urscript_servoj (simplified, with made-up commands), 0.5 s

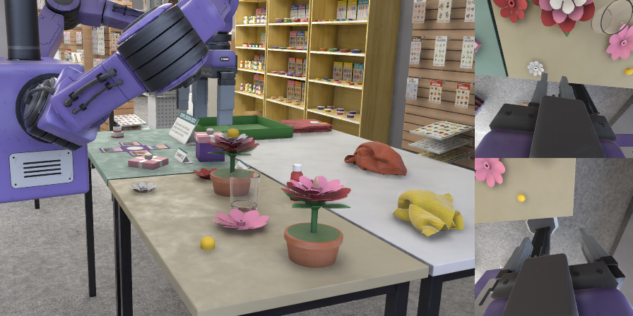R joints 152 67 61 126 -11 -126 101, 346 -244 342, 0 0 -100, 0 -100 0, 94. L joints 151 36 23 90 -17 -91 35, 529 317 285, 0 0 -100, -19 -98 0, 26. Torso joints 833. Base. Camera -103 -1132 486, 48 85 -22, 87 -49 2
right: servoj([2.6568, 1.1707, 1.0625, 2.2039, -0.1854, -2.1937, 1.7587])
right: rq_move(0)
left: servoj([2.6333, 0.6253, 0.4096, 1.5723, -0.2890, -1.5798, 0.6139])
left: rq_move(185)
set_torso([0.833])
set_base([0.000, 0.000, 0.0000])

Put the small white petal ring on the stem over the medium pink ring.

right: servoj([2.6610, 1.1752, 1.0608, 2.2070, -0.1830, -2.1974, 1.7609])
left: servoj([2.6287, 0.6198, 0.4121, 1.5667, -0.2858, -1.5804, 0.6139])
set_base([0.000, 0.000, 0.0166])
